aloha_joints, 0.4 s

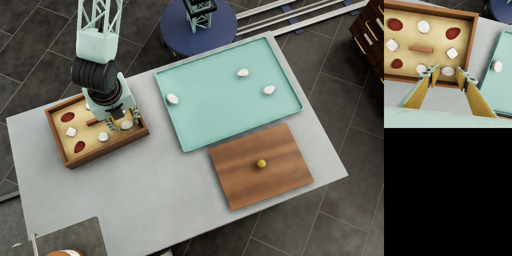R joints 38 53 79 0 48 -43, 759 -568 68, 0 0 -100, -8 100 0, 55. Torso joints 155. Camera 1200 -471 1083, -31 10 -94, 35 94 -2
[0.662, 0.922, 1.386, 0.002, 0.830, -0.748, 0.31, 0.155]

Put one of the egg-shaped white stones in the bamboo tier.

[0.662, 0.915, 1.386, 0.002, 0.837, -0.747, 0.36, 0.155]
